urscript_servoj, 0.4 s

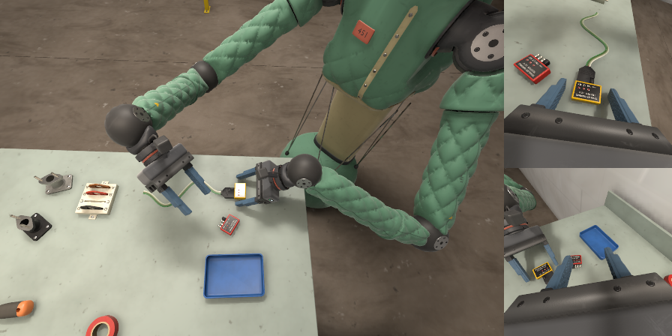R joints 54 23 -36 91 -86 82 -66, 845 2 162, -6 83 -55, 91 27 31, 60. L joints 32 31 -42 124 -144 69 15, 715 8 17, 57 -55 -61, -69 -72 0, 78. Torso joints 626. Camera 891 217 660, -35 -33 -88, -72 69 3
servoj([0.9401, 0.4044, -0.6357, 1.5947, -1.5037, 1.4293, -1.1508]) # right
rq_move(116) # right
servoj([0.5520, 0.5340, -0.7261, 2.1625, -2.5097, 1.2005, 0.2700]) # left
rq_move(74) # left
set_torso([0.626])

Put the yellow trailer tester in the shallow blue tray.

servoj([0.5518, 0.5343, -0.7260, 2.1633, -2.5114, 1.1997, 0.2695]) # left
rq_move(164) # left
